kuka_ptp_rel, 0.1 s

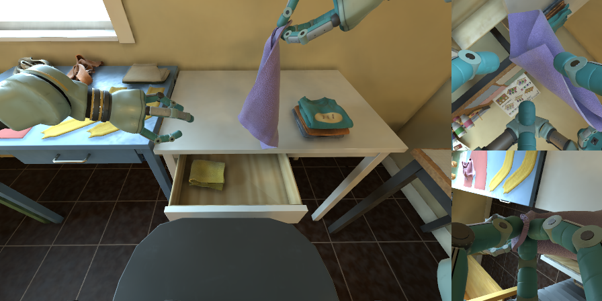R joints 89 43 -42 103 128 -93 -150, 527 -119 1182, 40 75 -53, -25 -47 -85, 2, tips 0 -12 144, 6 4 143, -6 5 143. L joints 86 64 -75 131 104 -48 -91, 452 112 1009, 38 -77 -52, 92 27 27, 56, tips 0 35 147, 31 -18 147, -32 -18 147. Torso joints 263. Base. Head 0 49. Camera 103 0 1296, 66 0 -75, 0 -100 0

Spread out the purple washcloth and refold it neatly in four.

R: PTP_REL {A1 -0.18, A2 -0.33, A3 0.35, A4 -1.27, A5 2.20, A6 -0.90, A7 -2.26}
R: GRIP(0.1)
L: PTP_REL {A1 -1.14, A2 0.50, A3 0.49, A4 -0.02, A5 1.33, A6 2.02, A7 -0.98}
L: GRIP(55.7)
